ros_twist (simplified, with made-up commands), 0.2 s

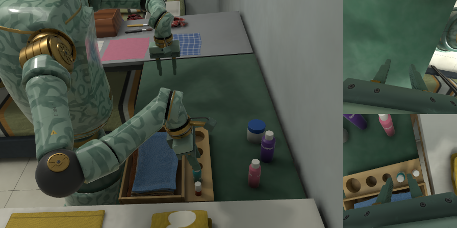R 409 -366 883, 26 -4 -96, -16 -99 0, 35. L 376 90 908, 0 1 -100, -99 17 0, 45. Base. Camera 343 -954 1537, 2 78 -63, 99 -11 -10

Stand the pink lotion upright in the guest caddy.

right_twist: {linear: {x: 0.047, y: -0.009, z: 0.009}, angular: {x: 0.00, y: 0.00, z: 0.00}}
right_gripper: {position: 0.040}
left_twist: {linear: {x: 0.000, y: 0.000, z: 0.000}, angular: {x: 0.00, y: 0.00, z: 0.00}}
left_gripper: {position: 0.045}
cmd_vel: {linear: {x: 0.000, y: 0.000}, angular: {z: 0.00}}
